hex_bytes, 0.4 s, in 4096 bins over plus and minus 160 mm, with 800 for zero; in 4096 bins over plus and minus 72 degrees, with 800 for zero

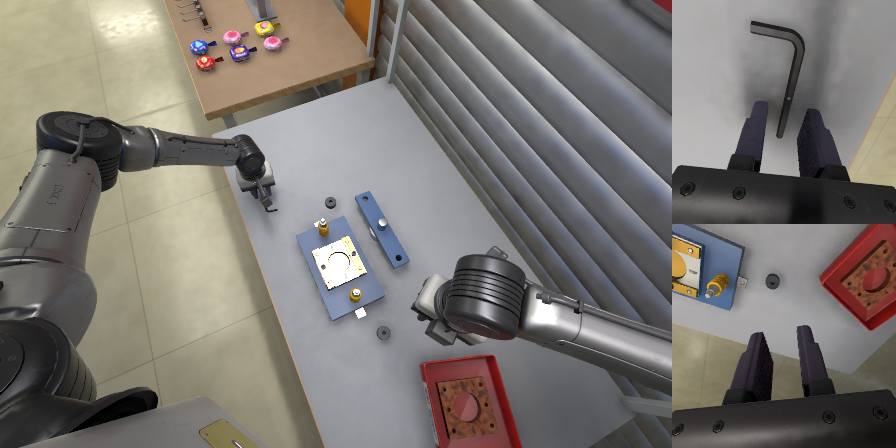R 164 508 62, 0 100 0, 84 0 -54, 25. L -223 776 458, 0 100 0, -97 0 -26, 30. Base. Head 33 66. Camera 799, 0 91 41, 100 0 0

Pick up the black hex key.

800800800800800800BBA7FE7FD862800800800FFF800800800800800
